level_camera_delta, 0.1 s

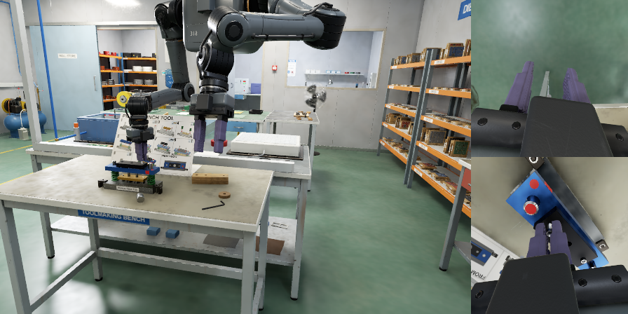R -371 327 1169, 0 100 2, -67 1 -74, 9. L -59 162 678, -6 95 -31, -90 8 42, 42. Base. Camera 463, 1 26 97, 100 -2 0

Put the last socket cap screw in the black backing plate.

R500507500500500500492 L500500500
